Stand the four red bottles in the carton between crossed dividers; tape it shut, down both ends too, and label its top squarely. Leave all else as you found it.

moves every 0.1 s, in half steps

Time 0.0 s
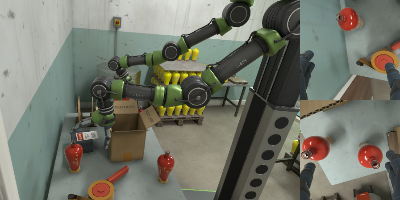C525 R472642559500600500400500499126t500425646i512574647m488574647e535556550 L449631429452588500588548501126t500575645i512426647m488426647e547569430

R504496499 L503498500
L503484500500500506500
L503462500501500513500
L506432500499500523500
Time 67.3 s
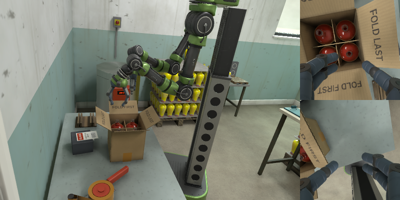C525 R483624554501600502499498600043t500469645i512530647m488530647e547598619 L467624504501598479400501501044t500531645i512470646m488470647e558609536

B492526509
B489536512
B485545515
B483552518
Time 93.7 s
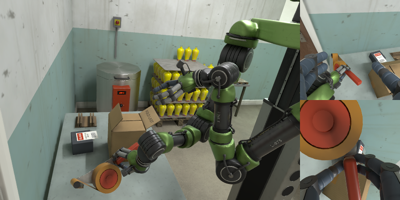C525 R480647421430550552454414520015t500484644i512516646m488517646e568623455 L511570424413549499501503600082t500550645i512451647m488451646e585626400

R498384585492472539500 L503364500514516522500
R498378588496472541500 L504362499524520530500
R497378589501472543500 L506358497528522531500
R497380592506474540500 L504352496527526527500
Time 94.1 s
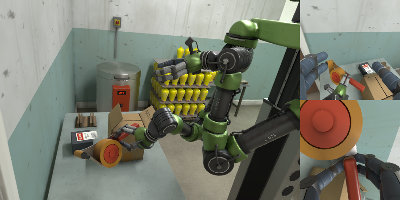C525 R479628435414534538470406516015t500484644i512516646m488517646e577631467 L511547424407535514512492599082t500550645i512451647m488451646e570616399

R495386596511478539500 L504352499523528522500
R493392603515480535500 L506364513515532516500
R493398609518482532500 L508388530508536512500
R493404614521484527500 L516458553500530508500
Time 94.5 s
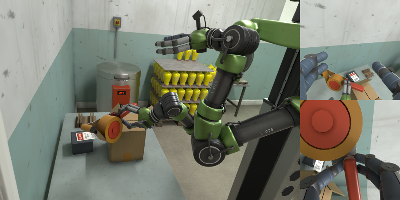C525 R477610451405514529487401505015t500484644i512516646m488517646e583635477 L512526427409525533530486594082t500550645i512451647m488451646e556601393

R492410620521486524500 L519532569493522507500
R491420627522488518500 L520594579487514504500
R490428630519488515500 L521618580483508502500
R489436634517486509500 L520626579477506499500
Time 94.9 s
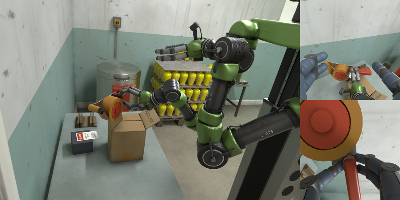C525 R475598471402502522496400492015t500484644i512516646m488517646e586637484 L514539439411526539538493592082t500550645i512451647m488451646e564609399

R489446637512486505500 L520628576475504499500
R488454642510484499500 L520628573469504496500
R488462645506484495500 L520628573466506495500
R488470645503480492500 L520626573462508494500
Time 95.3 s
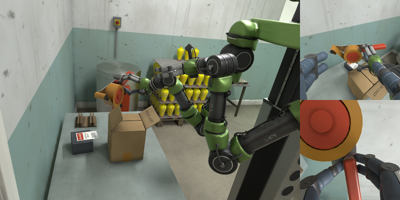C525 R472591494401502512496401486015t500484644i512516646m488517646e584637491 L517560452413534536541508591082t500550645i512451647m488451646e580621406

R488478645501478489500 L520626576461510492500
R487486647498476486500 L519626575458512489500
R487490641495476483500 L519618572460514488500
R493492603496484487500 L516584550471512491500
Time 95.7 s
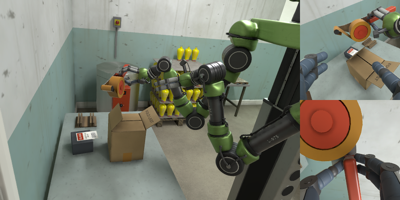C525 R469589518401511499490402486015t500484644i512516646m488517646e575634501 L519581464418546532547526584082t500550645i512451647m488451646e590627411

L510546526
R503494516
R504494499 L504502496499500499500
hold
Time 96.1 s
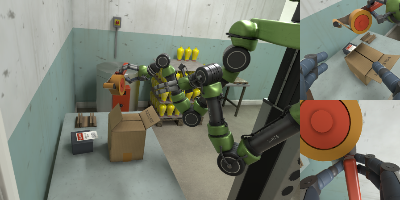C525 R469589522401513497488402485015t500484644i512516646m488517646e572633505 L520584466419549532549529582082t500550645i512451647m488451646e593627411

R504496499497500500500
R503498500
hold
hold
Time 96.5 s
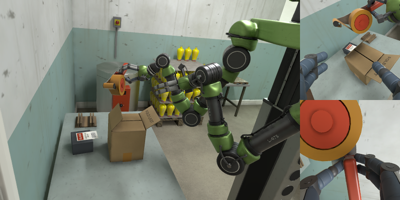C525 R469589522401513496488402486015t500484644i512516646m488517646e572633505 L520585466419549531549529582082t500550645i512451647m488451646e592627412

hold
Rt500528486m500475488
R503494494 L503496494
R505494493 L505496493
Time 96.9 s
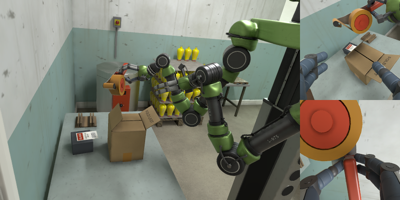C525 R469589522401513496488402486015t500484644i512516646m488517646e572633505 L520584466419549531549529582082t500550645i512451647m488451646e592627412

hold
L504498496
hold
hold
R496496547497488497500 L507538523486506496500
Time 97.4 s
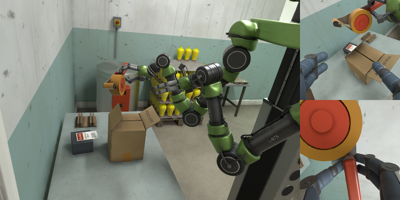C525 R469589521401513496488402486015t500484644i512516646m488517646e572633505 L520584465419549531549529582082t500550645i512451647m488451646e592627411

R491496594496478493500 L512578546472514490500
R489496637494470497500 L516610566461520487500
R488498651494468503500 L517620573458522484500
R491508651495468510500 L519624575464522487500
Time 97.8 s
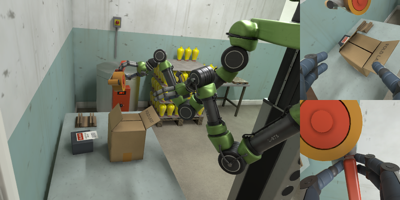C525 R466589539403515482487402486015t500484644i512516646m488517646e567628517 L522599474425560529558539571082t500550645i512451647m488451646e595628414

R491518645496468514500 L519624572471522489500
R490540635496472514500 L520626570479522492500
R491562624495474512500 L516624569485520495500
R492590607497480511500 L495620563489516497500
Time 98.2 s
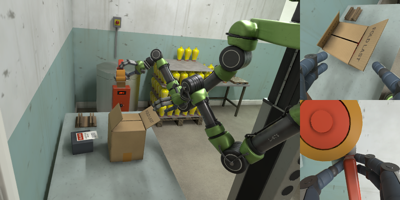C525 R464595561407508465497401486015t500484644i512516646m488517646e566623530 L524620486432568528568545558082t500550645i512451647m488451646e600629416

R494610586497484508500 L467602554
R497628559498488504500 L438548529
R498636537 L418490504500502500500
R500640518499496501500 L400454482
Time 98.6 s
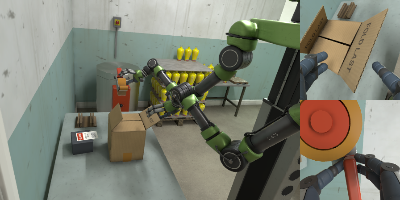C525 R463614573410504457502401487015t500484644i512516646m488517646e568622534 L516631493434569529571546553082t500550645i512451647m488451646e597627418

R502642509 L390448470
R503644503 L381464467
R503644500 L379484467
R505640493 L384512470501500499500
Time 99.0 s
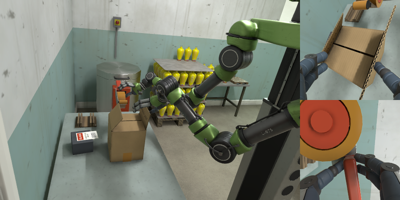C525 R462638575410503456503401488015t500484644i512516646m488517646e571624532 L498625489434569529572545553085t500552645i512451647m488451646e584620420

R505632485i500475487 L397536472502500496500t500497501
R508608474 L422548479504500486500
R512578468 L447550483505500476500t500496501
R510542475 L471548489509498465500t500494500
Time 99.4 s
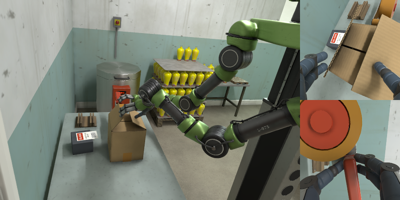C525 R463658572410503456503401488015t500484644i512515646m488517646e572626530 L483631485439573531575539553086t500554645i512451647m488451646e575613419

L488544492511498458500t500497500i500501500m500501500
R503502492 L503542497511498452500t500494500i500505500m500506500
L513542499511500452500t500492500i500508500m500509500
R503496497 L517542501508500464500t500496500i500505500m500506500
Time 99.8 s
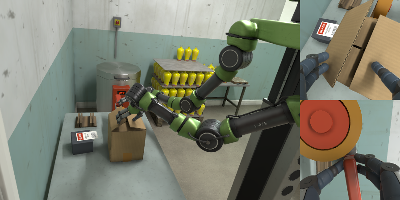C525 R464661570410503457502401487015t500484644i512515646m488517646e572627529 L482638485459584535581516556075t500547645i512455646m488454646e567606418

L516540499504500478500t500496500i500505500m500506500
L513530499t500501500i500497500m500498500
Lt500503500i500495500m500497501
L510512499500502497500t500505500
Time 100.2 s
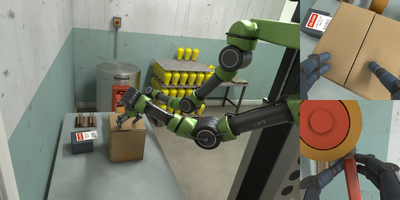C525 R464661570410503457502401487015t500484644i512515646m488517646e572627529 L483642485466586537582508556071t500543645i512455647m488455646e565604418

Lm500497501
Li500498500
Lt500505500m500497500
hold
Lt500505501
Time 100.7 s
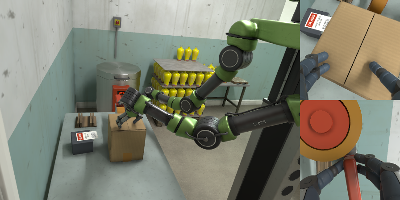C525 R464661570410503457502401487015t500484644i512515646m488517646e572627529 L483642485467586538583507556074t500544645i512452647m488455646e565604418

R500496500 Li500499500
hold
Lt500505500
hold
Rt500527487m500474488 Lm500497500
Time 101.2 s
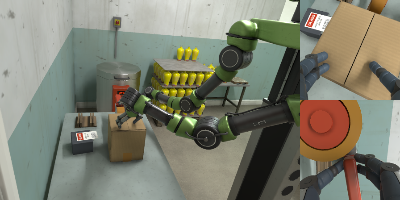C525 R464661570410503457502401487015t500484644i512515646m488517646e572626529 L483642485467586538583506556075t500545645i512452647m488454646e565604418

hold
hold
R505500488497498503500 L508514500t500505500
R508502476494496505500 L508518500
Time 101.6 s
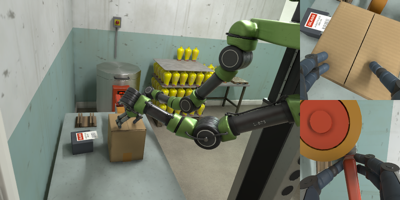C525 R464661570410503456503401488015t500483645i512515646m488516646e572626529 L483642485467586538583506556075t500545645i512452647m488454646e565604418

R510502469
R510494469
R505476479
R504462486
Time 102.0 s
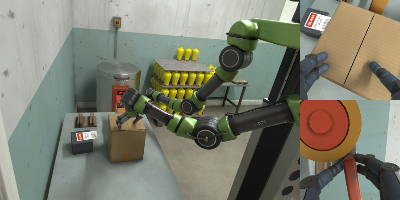C525 R465660566410500456505401489015t500483645i512515646m488516646e574628527 L483642485468586539583506556075t500544645i512452647m488454646e565604418

R502452487
R501446489
R502444490
R502444490
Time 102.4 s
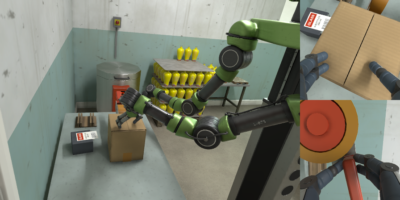C525 R465653566410501456505401488015t500483645i512514645m488516646e575629526 L483642485468586538583506556075t500544645i512452647m488453646e565604418

R502446490
R502446490
R502448490504498502500
R503446489512498505500
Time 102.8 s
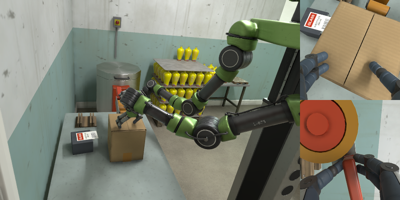C525 R465644566411501455505401488015t500483645i512514645m488516646e575629525 L483642485468586539583506556075t500544645i512452647m488454646e565604417

R503438492526500508500
R503428494536500510500
R503422492542500511500
R505418485543500512500
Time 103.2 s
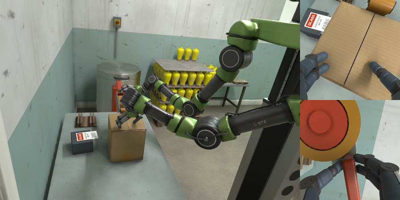C525 R465634564411505456510405470015t500482645i512514645m488516646e576630523 L483642485467586539583506556075t500545645i512452647m488454646e565604418

R507418478545500514500t500529486i500477489m500476488
R507420472545500514500
R510424467546500512500
R512428460546500512500
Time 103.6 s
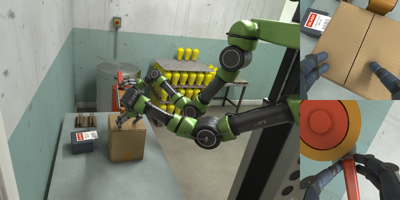C525 R466622561410510457516417447015t500482645i512514645m488516646e578632519 L483642485467586539583506556075t500545645i512452647m488454646e565604418

R512430454546500512500
R514434450546500512500
R516438446546500512500
R516440443547500514500
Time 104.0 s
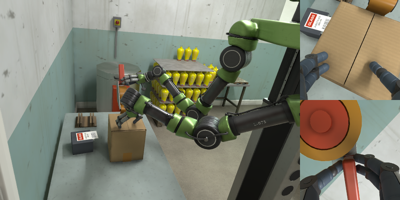C525 R468612553409515461521435427015t500482645i512514646m488515646e580634514 L483642485467586539583506556075t500545645i512452647m488454646e565604418

R517444439546500512500
R517448436547500514500
R518452433546500512500
R519460429546498512500
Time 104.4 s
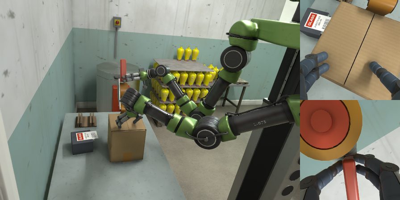C525 R470603543408518465525459412015t500482645i512515646m488515646e584636508 L483642485467586539583506556075t500545645i512452647m488454646e565604418

R519464426546498512500
R522472423547498514500
R522476423545500514500
R521482427543500512500
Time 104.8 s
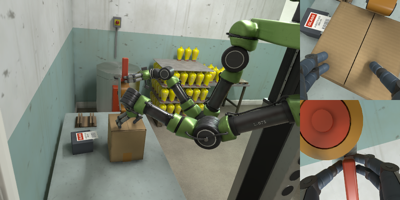C525 R474599531407521470527485405015t500482645i512515646m488515646e591638501 L483642485467586539583506556075t500545645i512452647m488454646e565604418

R517486439536500510500
R514490453528500507500
R510494469517498507500
hold
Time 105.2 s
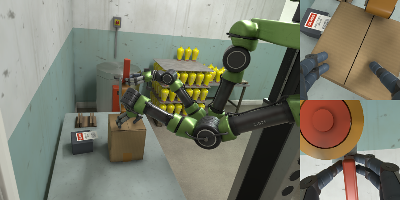C525 R476597523406521474527503404015t500483645i512515646m488515646e597639497 L483642485467586539583506556075t500545645i512452647m488454646e565604418

hold
R501496499501500501500
hold
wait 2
R500502494506506500500
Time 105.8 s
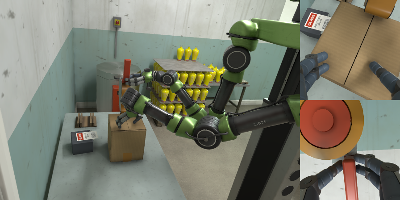C525 R476597522406521474528504404015t500483645i512515646m488515646e598639496 L483642485467586539583506556075t500545645i512452647m488454646e565604418

R500506492510510502500
R502514490510510502500
R503518492
R505516488
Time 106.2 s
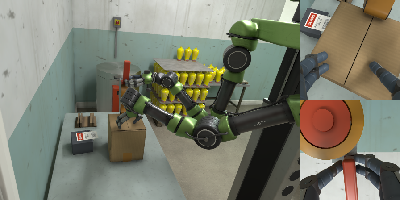C525 R476599521405521479523508403015t500483645i512515646m488515646e600639495 L483642485467586539583506556075t500545645i512452647m488454646e565604418

R505508482500502500500 L508512500
R507506478 L507490496497498500500
R507508472 L502462490499496501500
R511506461 L493426474503492503500
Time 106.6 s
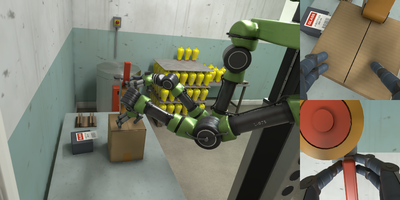C525 R477600519404520480522508403015t500482645i512515646m488515645e602639495 L483641484468587538582506557079t500548645i512452647m488452646e565604418

R514506444 L482394457505488506500t500502500i500499500m500498500
R519506432501500499500 L478382442507484505500
R521506425504500499500 L474378435508482506500t500501500
R521506422 L471376435510482505500
